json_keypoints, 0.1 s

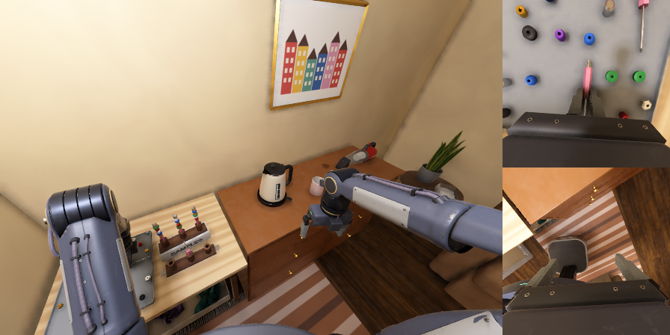R 364 -253 1063, 0 -1 -100, 0 -100 1, 110. L 413 495 819, -7 18 -98, 91 41 1, 13. Base. Camera 60 -4 1567, 80 -4 -60, -5 -100 0
{"right": {"points": [363.8, -252.4, 1183.0, 364.5, -188.0, 1062.6, 364.1, -318.0, 1063.3]}, "left": {"points": [422.0, 473.3, 936.8, 428.4, 501.4, 819.1, 397.9, 487.7, 818.9]}, "base": [0.0, 0.0, 0.000]}

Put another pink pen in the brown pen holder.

{"right": {"points": [363.9, -252.5, 1182.9, 364.5, -188.1, 1062.6, 364.1, -318.1, 1063.3]}, "left": {"points": [421.8, 473.3, 945.7, 422.3, 498.7, 828.0, 403.7, 490.3, 827.9]}, "base": [0.1, -0.1, 0.000]}
